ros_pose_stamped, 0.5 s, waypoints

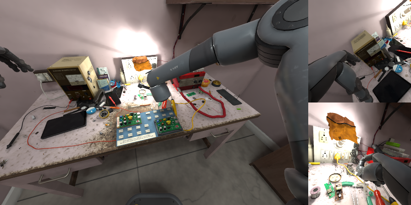R 663 7 83, 47 31 -83, 86 -39 34, 0, tips 35 78 94, 30 110 120, 6 40 64, -13 38 60. L 468 500 284, 0 0 -100, -98 -20 1, 96, tips 17 13 122, 29 -106 123, 6 -107 125, -18 -107 121. Base. Head 0 43. Camera 133 0 465, 73 0 -68, 0 -100 0
right_pose: {position: {x: 0.6629, y: 0.0067, z: 0.0827}, orientation: {x: 0.779, y: 0.553, z: 0.294, w: 0.010}}
right_gripper: {position: 0.0000}
right_thumb: {thumb_x: 0.0355, thumb_y: 0.0775, thumb_z: 0.0941}
right_index: {index_x: 0.0295, index_y: 0.1099, index_z: 0.1205}
right_middle: {middle_x: 0.0056, middle_y: 0.0405, middle_z: 0.0645}
right_ring: {ring_x: -0.0130, ring_y: 0.0377, ring_z: 0.0596}
left_pose: {position: {x: 0.4679, y: 0.4999, z: 0.2838}, orientation: {x: 0.776, y: -0.630, z: -0.001, w: 0.003}}
left_gripper: {position: 0.0960}
left_thumb: {thumb_x: 0.0169, thumb_y: 0.0127, thumb_z: 0.1219}
left_index: {index_x: 0.0291, index_y: -0.1060, index_z: 0.1235}
left_middle: {middle_x: 0.0056, middle_y: -0.1069, middle_z: 0.1246}
left_ring: {ring_x: -0.0180, ring_y: -0.1070, ring_z: 0.1210}
base: {forward: 0.0000, left: 0.0000, turn_left: 0.000}
head: {pan: -0.001, tilt: 0.751}

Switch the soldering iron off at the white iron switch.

right_pose: {position: {x: 0.7670, y: 0.0538, z: 0.0367}, orientation: {x: 0.700, y: 0.630, z: 0.337, w: -0.003}}
right_thumb: {thumb_x: 0.0355, thumb_y: 0.0774, thumb_z: 0.0940}
right_index: {index_x: 0.0296, index_y: 0.1097, index_z: 0.1206}
right_middle: {middle_x: 0.0056, middle_y: 0.0407, middle_z: 0.0652}
right_ring: {ring_x: -0.0128, ring_y: 0.0372, ring_z: 0.0600}
left_pose: {position: {x: 0.4683, y: 0.4999, z: 0.2836}, orientation: {x: 0.776, y: -0.631, z: -0.001, w: 0.003}}
